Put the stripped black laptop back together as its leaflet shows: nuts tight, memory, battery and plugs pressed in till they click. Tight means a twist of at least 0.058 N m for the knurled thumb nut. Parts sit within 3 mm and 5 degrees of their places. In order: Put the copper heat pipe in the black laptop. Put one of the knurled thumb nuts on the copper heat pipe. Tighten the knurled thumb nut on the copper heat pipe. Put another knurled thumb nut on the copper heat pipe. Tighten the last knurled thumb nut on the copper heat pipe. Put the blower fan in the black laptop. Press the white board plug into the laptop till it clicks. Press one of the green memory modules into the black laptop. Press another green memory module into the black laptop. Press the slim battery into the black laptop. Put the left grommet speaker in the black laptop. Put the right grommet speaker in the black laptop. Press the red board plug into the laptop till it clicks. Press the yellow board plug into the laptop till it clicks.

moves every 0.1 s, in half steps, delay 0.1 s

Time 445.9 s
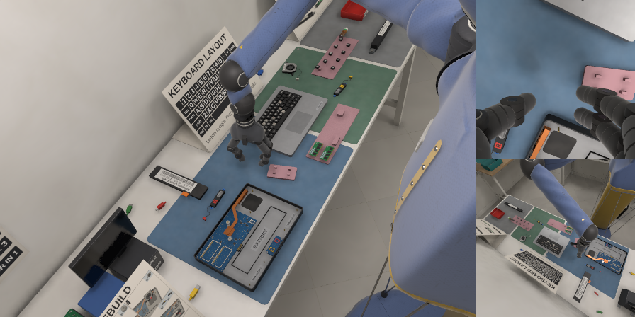C550 R478790492500600500596500472049t500464677i515535678m485535678e557660555

R548498613500540500500e598496532
R548498613502540500500e593496527
R548496613502538500500e592496523
R548496613500538500500e587498518
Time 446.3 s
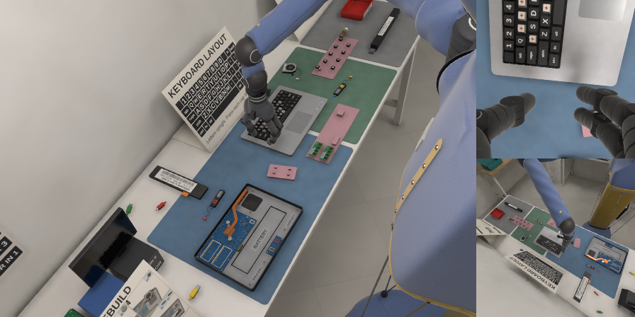C550 R488790517500600500583500444049t500464677i515535678m485535678e578658562

R550496612500538500500e584498514
R550496612502540500500
R550496610502540500500
R548496613502538500500
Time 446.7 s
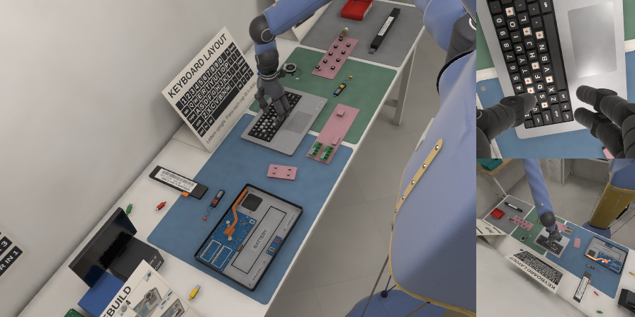C550 R499790543500600500562500422049t500464677i515535678m485535678e596658564

R548496613502538500500e558496503
R550498612500538500500e547496501
R548496613500538500500
R550496610502540500500
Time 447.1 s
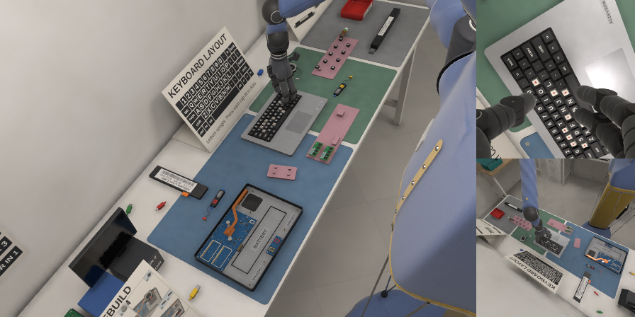C550 R509790569500600499537499407049t500464677i515535678m485535678e608657565

R550498610502540500500
R548496613502538502500
R541496614502538502500
R531494616502538500500e480502502
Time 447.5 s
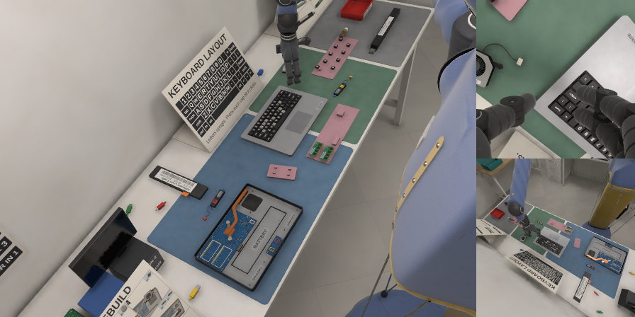C550 R518790591500600499511499401049t500464677i515535678m485535678e614658565

R508496615502538500500e451504501
R487498611504536499500
R482516585504528499500
R484534552502518500500
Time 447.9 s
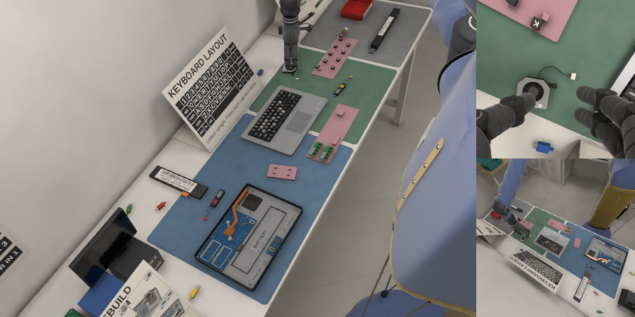C550 R520791619500600499479499402049t500464677i515535678m485535678e602660565

R492536524502510500500
R497528505
R499514496
hold
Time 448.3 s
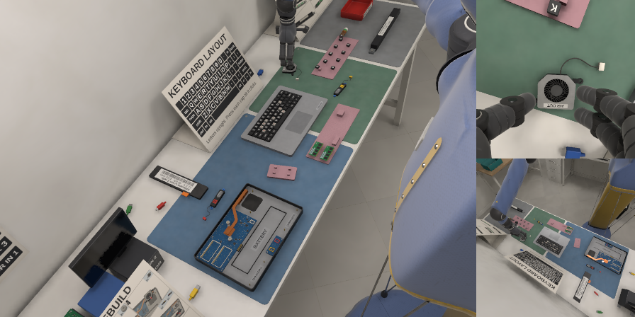C550 R519799625500600499473499404049t500464677i515535678m485535678e597664564

hold
R501496496
R501498496
R499508496
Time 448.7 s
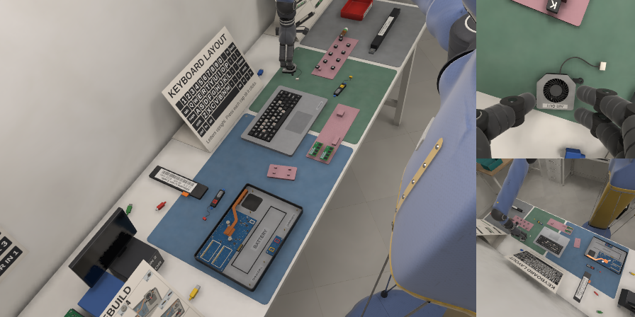C550 R518799625500600500473500404049t500464677i515535678m485535678e597664564

R497518494
R497520496
R498518498
R499514496
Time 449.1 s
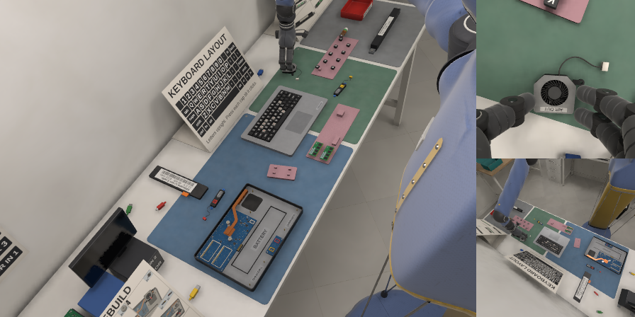C550 R518804625500600500473500404049t500464677i515535678m485535678e594666564

R501508496
hold
hold
R502496498
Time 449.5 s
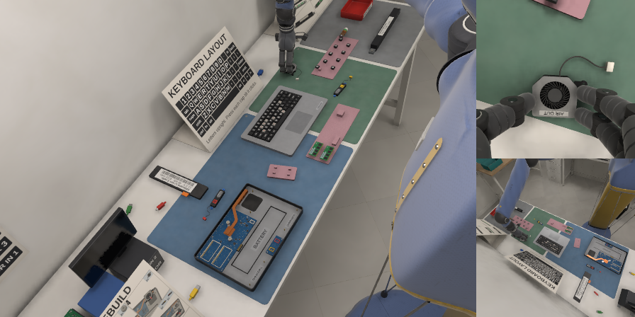C550 R518806625500600500473500404049t500464677i515535678m485535678e594667564

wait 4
R502494498
hold
hold
hold
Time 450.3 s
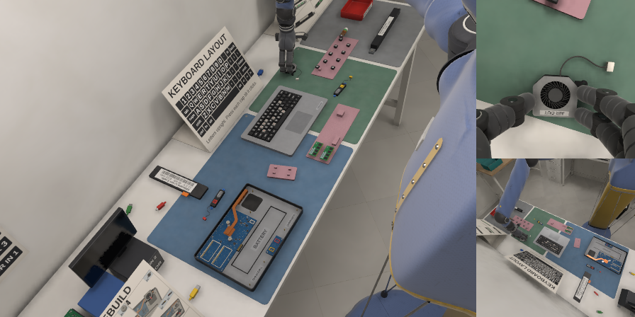C550 R518806625500600500473500404049t500464677i515535678m485535678e594667563

Rt500505500i500495500m500495500
hold
Rt500505500i500495500m500495500
Rt500505500i500495500m500495500
Rt500505500i500495500m500495500
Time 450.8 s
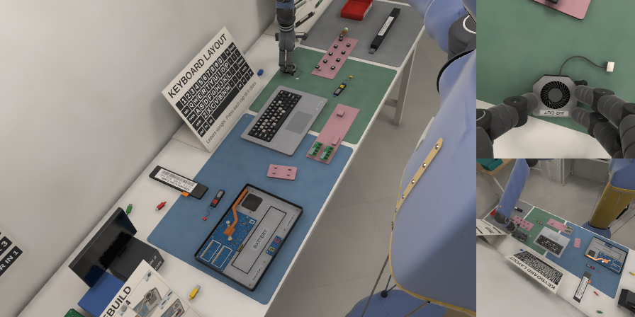C550 R518806625500600500473500404039t500469677i515530678m485531678e594667563

Rt500505500i500499500m500501500
Rt500501500i500499500m500499500
Rt500508497i500494498m500494498
Rt500515495i500488497m500488497
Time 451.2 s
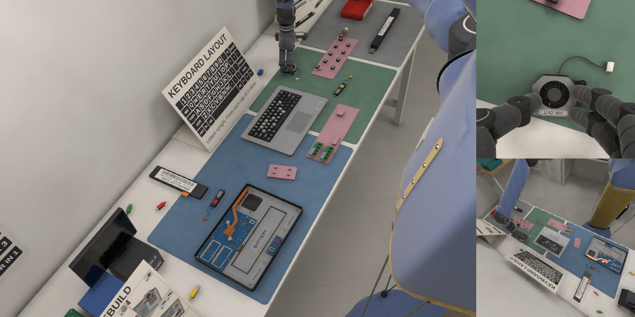C550 R518806625500600500473500404035t500471677i515529678m485529678e594667564

Rt500520492i500484495m500484495
R501492496
R501484496
R502472498
R502466498
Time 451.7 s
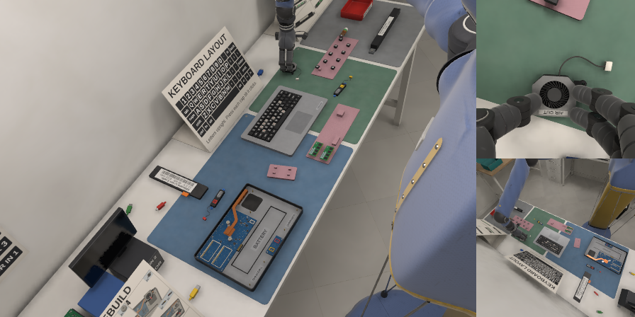C550 R518803625500600500473500404035t500471677i515529678m485529678e595666564

R501470496
hold
hold
hold
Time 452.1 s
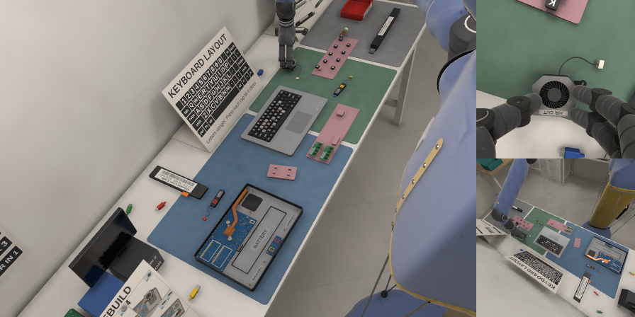C550 R518800624500600500473500404035t500471677i515529678m485529678e596665564

hold
R502478498
R502458498e498484498
R507436493
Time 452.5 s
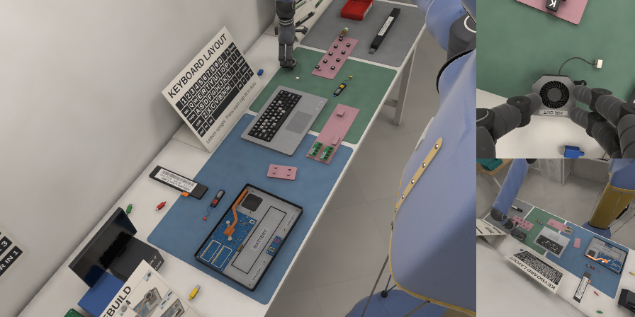C550 R518796625500600500473500404035t500471677i515529678m485529678e598662564

R514422487
R542434463
R565458436
R551478406500502500500
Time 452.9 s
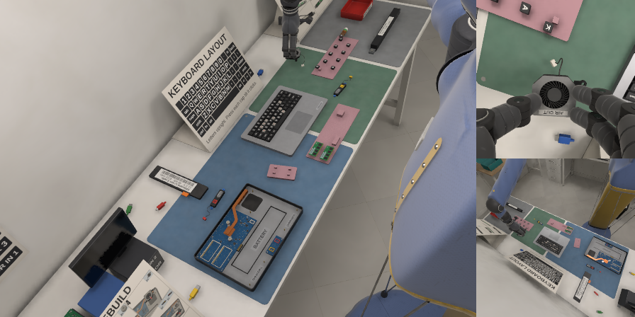C550 R526783617500600501473500404035t500471677i515529678m485529678e615656565

R516490385498504500500
R488498376498506498500e518498499
R470500375498506498500e496500501
R458500378498506500500e480502504
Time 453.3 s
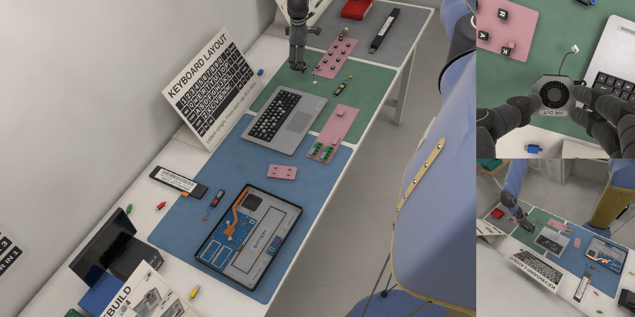C550 R525782592500600501469501405035t500471677i515529678m485529678e623656564

R455500382498506500500
R451496383496506501500
R448498382496506501500
R447498384498506500500
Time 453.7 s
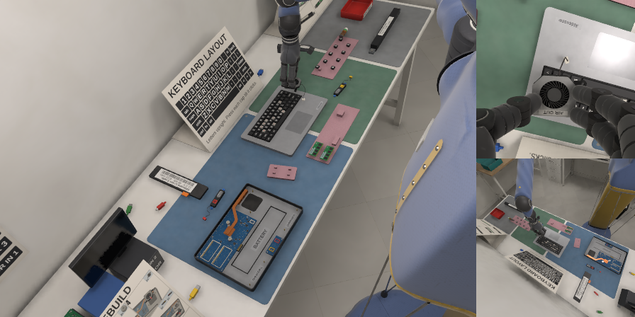C550 R515782567499600501465501406035t500471677i515529678m485529678e616656565

R447498384498506498500e435502502
R447498384498506498500
R447496386498506500500
R449498386498506500500
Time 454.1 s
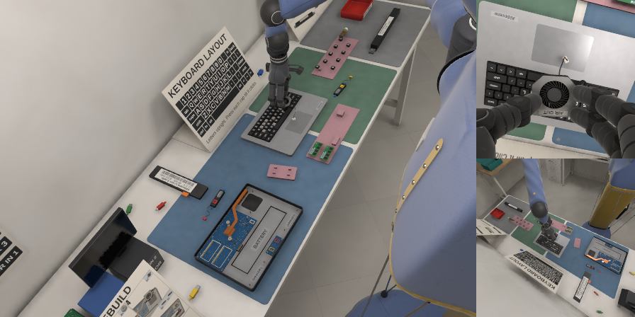C550 R503782541500600501460501408035t500471677i515529678m485529678e601658565

R449496386498506500500e419508493
R447496386e415508490
R447496384498504500500e412510487
R449498384498506500500e407514481
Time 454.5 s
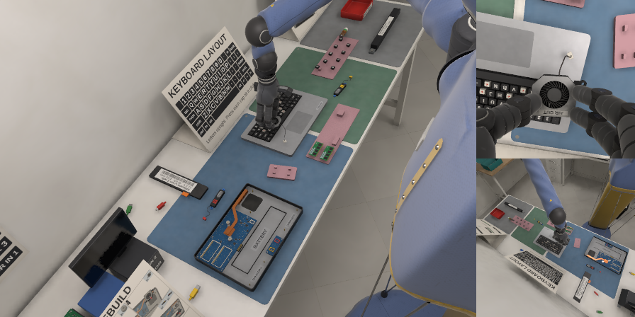C550 R492782516500600500457500410035t500471677i515529678m485529678e581659562

R447496386500506500500e404512478
R448496388500506500500e401510472
R449496386498506500500e395498465
R449498384498506500500e390482460
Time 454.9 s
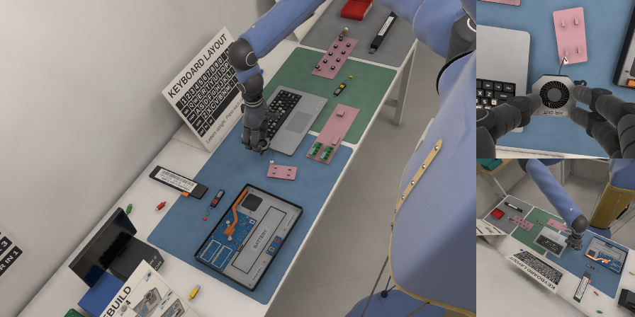C550 R481782495500600500453500412035t500471677i515529678m485529678e564661558

R447496386498506502500e396492455
R450496388500506500500e401512450
R450496388500506500500e399508444
R453498393e398480438
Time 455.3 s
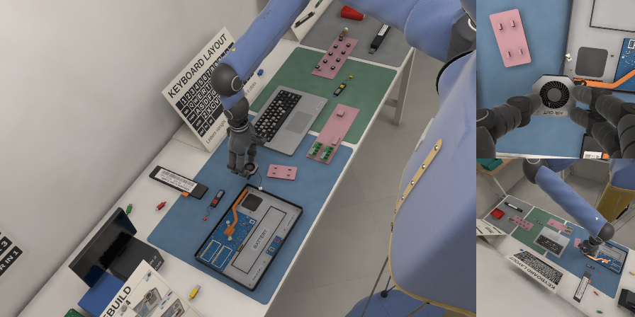C550 R468782467500600500448500415035t500471677i515529678m485529678e533660543

R457496402498504502500e413478441
R464496419e436496451
R474498438498504500500
R483502452
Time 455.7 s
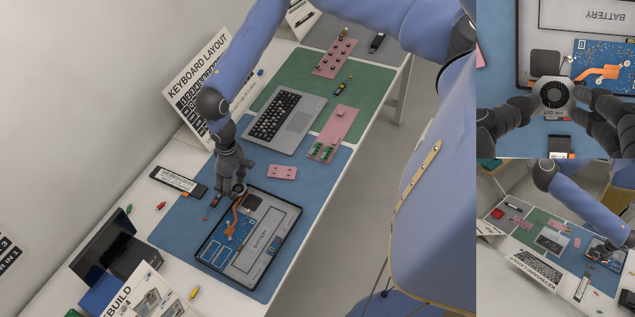C550 R460783449500600500446500416035t500471677i515529678m485529678e517657532

R487502464
R492502479
hold
hold
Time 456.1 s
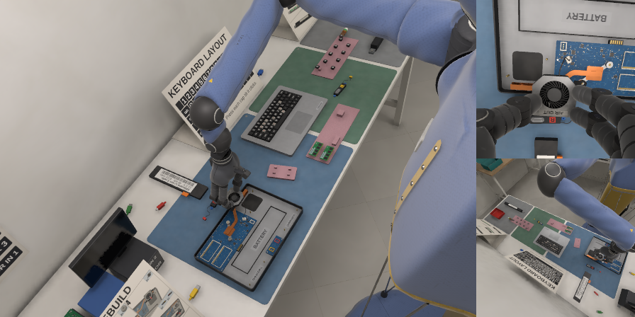C550 R458783444499600500445499416035t500471677i515529678m485529678e513658528

hold
hold
hold
R502498498
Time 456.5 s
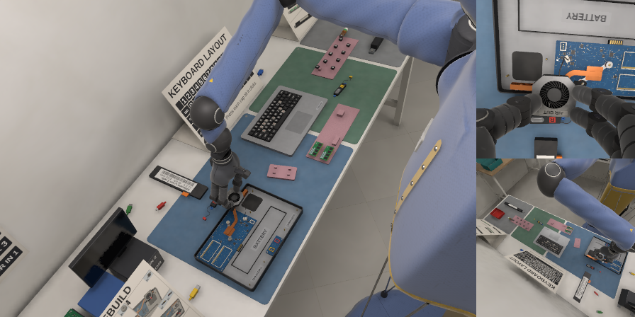C550 R458783444499600500445499416035t500471677i515529678m485529678e513658528

R502500498502502500500
hold
hold
hold
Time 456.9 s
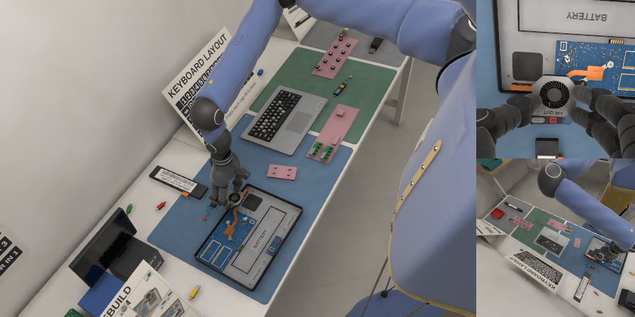C550 R458784444500600500445500417035t500471677i515529678m485529678e513659528

hold
hold
R502512498
R502528500
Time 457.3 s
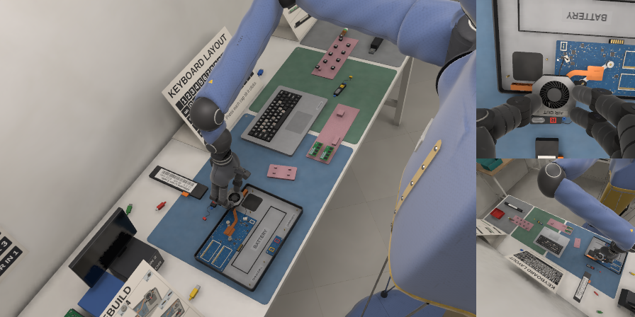C550 R458785444499600500445500417035t500471677i515529678m485529678e513659528

R511536506
R519534513
R530530517
R534524518e527514521
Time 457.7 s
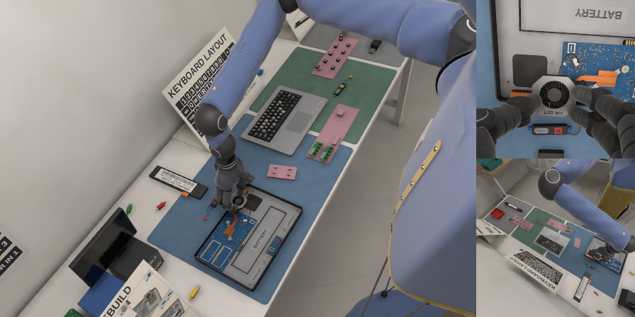C550 R462793447500600500445500417035t500471677i515529678m485529678e516665530

R536520519e529510523
R534518520e529512521
R530516517e526510519
R525514512
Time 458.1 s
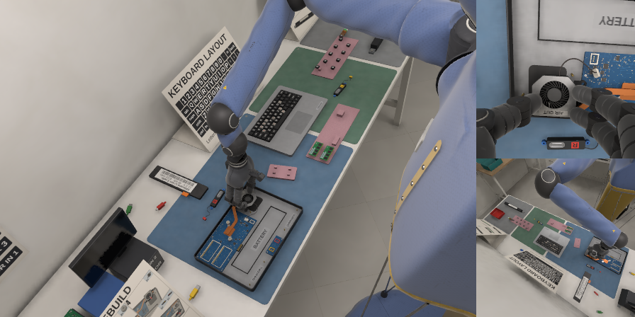C550 R468797451499600500445500417035t500471677i515529678m485529678e520666533

R513508506
hold
hold
R501496496
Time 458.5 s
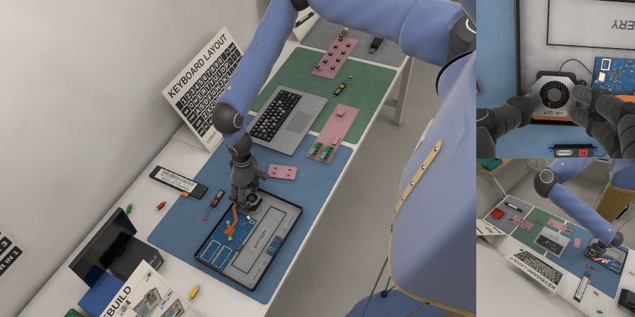C550 R471799453499600500445500417035t500471677i515529678m485529678e523667535

hold
hold
hold
hold
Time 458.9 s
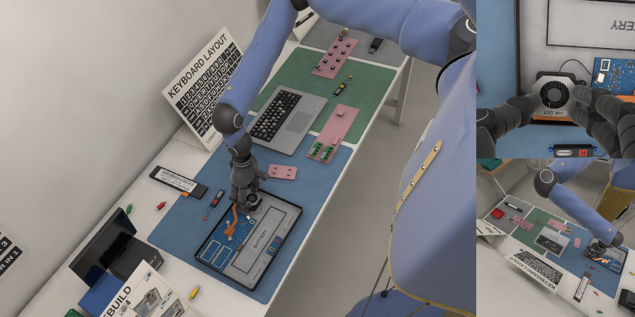C550 R471799453499600500445500417035t500471677i515529678m485529678e523667535

hold
hold
hold
hold
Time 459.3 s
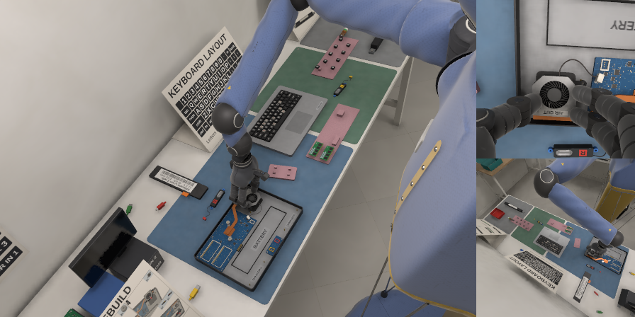C550 R471799453499600500445500417035t500471677i515529678m485529678e523667535

hold
hold
hold
hold
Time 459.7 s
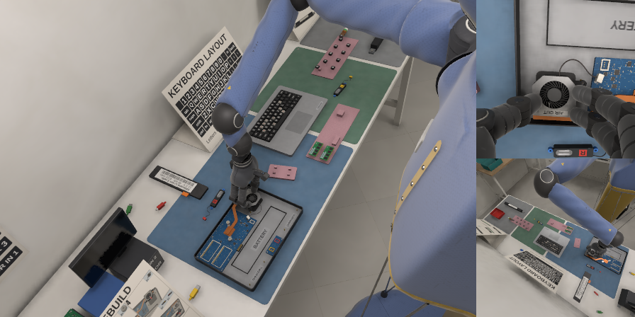C550 R471799453499600500445500417035t500471677i515529678m485529678e523667535

hold
hold
R502498498500498500500
R502500498500498502500
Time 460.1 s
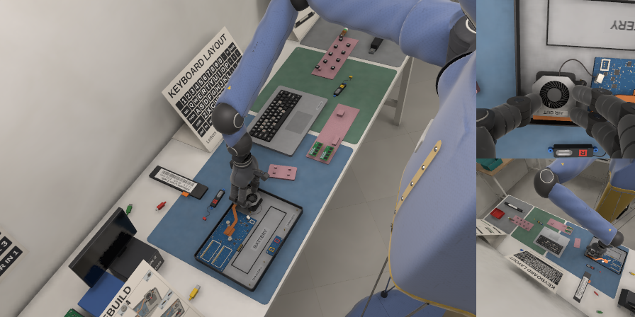C550 R471799453500600500445500416035t500471677i515529678m485529678e523667535

R500506498
R500512498
R502512498
R502510498
